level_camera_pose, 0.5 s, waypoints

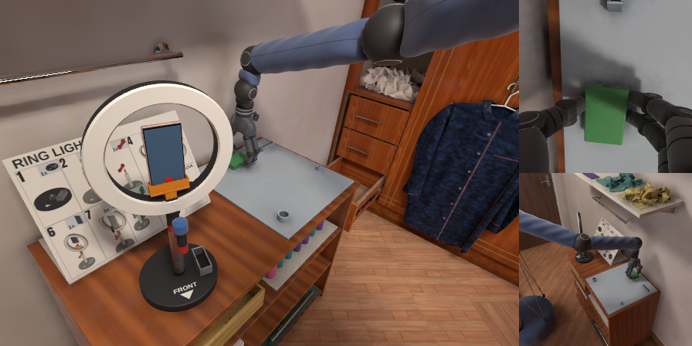R -33 583 978, -4 100 6, 75 7 -66, 54, tips 0 -38 176, 15 38 178, -15 38 177. Base. Camera 617, 4 56 83, 100 -7 0
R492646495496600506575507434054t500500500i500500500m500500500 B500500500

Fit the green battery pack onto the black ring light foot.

R492638495496600506575507434039t500529491i500477494m500478494
